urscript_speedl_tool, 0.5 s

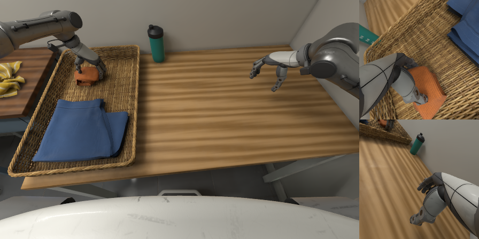R 326 435 442, 0 100 0, -58 0 81, 77, tips 11 4 134, 25 97 136, 6 98 135, -11 98 131. L -442 533 593, -40 92 -4, -91 -40 -9, 73, tips 11 -7 134, 25 -97 135, 6 -95 135, -11 -95 131. Base. Head 0 58. Camera 1359, 0 85 53, 100 0 0

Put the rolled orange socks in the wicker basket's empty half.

speedl(in_tool([0.000, 0.000, 0.000, 0.00, 0.00, 0.00]), a=5) # right
rq_move(65) # right
set_thumb([0.000, 0.000, 0.000]) # right
set_index([0.000, 0.000, 0.000]) # right
set_middle([0.000, 0.000, 0.000]) # right
set_ring([0.000, 0.000, 0.000]) # right
speedl(in_tool([0.003, -0.018, -0.025, 0.34, 0.01, -0.02]), a=5) # left
rq_move(79) # left
set_thumb([0.000, 0.000, 0.000]) # left
set_index([0.000, 0.002, -0.001]) # left
set_middle([0.000, 0.000, 0.000]) # left
set_ring([0.000, 0.000, 0.000]) # left
set_base([0.000, 0.000, 0.000])
set_head([0.00, 0.00])
